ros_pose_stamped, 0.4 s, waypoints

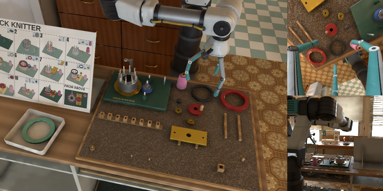R 413 96 908, -1 0 -100, -84 -54 1, 126, tips 0 -69 199, 60 35 200, -60 35 200. Base. Camera 1184 8 1583, -68 -13 -72, -23 97 4
pose: {position: {x: 0.4132, y: 0.0959, z: 0.9078}, orientation: {x: 0.876, y: -0.481, z: -0.006, w: 0.005}}
gripper: {position: 0.1260}
thumb: {thumb_x: 0.0000, thumb_y: -0.0693, thumb_z: 0.1991}
index: {index_x: 0.0595, index_y: 0.0349, index_z: 0.1998}
middle: {middle_x: -0.0604, middle_y: 0.0351, middle_z: 0.1996}
base: {forward: 0.0000, left: 0.0000, turn_left: 0.000}

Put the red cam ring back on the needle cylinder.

pose: {position: {x: 0.3988, y: 0.2036, z: 0.8864}, orientation: {x: 0.876, y: -0.481, z: -0.004, w: -0.001}}
gripper: {position: 0.1261}
thumb: {thumb_x: 0.0000, thumb_y: -0.0698, thumb_z: 0.1990}
index: {index_x: 0.0602, index_y: 0.0355, index_z: 0.1997}
middle: {middle_x: -0.0603, middle_y: 0.0350, middle_z: 0.1997}
base: {forward: 0.0000, left: 0.0001, turn_left: 0.000}
